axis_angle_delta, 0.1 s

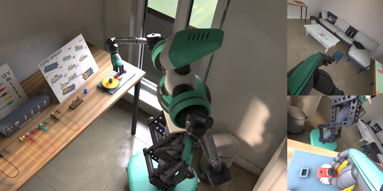R 245 -576 74, 3 0 -100, -32 95 -1, 29, tips 15 25 124, 23 69 125, 6 69 126, -10 40 66, -21 39 59. L 222 502 569, 85 -1 -53, 8 -98 15, 96, tips 15 12 123, 21 -106 124, 4 -106 125, -13 -107 122, -28 -104 102. Base. Camera 496 1119 1613, -18 -67 -72, -98 18 8

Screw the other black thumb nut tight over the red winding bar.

right position: 0.0 -0.1 -0.1; rotation: -0.01 0.04 1.00 17.5; gripper: 2.9; thumb: 0.0 0.0 0.0; index: 0.0 0.0 0.0; middle: 0.0 0.0 0.0; ring: 0.0 0.0 0.0; little: 0.0 0.0 -0.1
left position: 0.0 0.0 0.0
base: 0.0 0.0 0.0
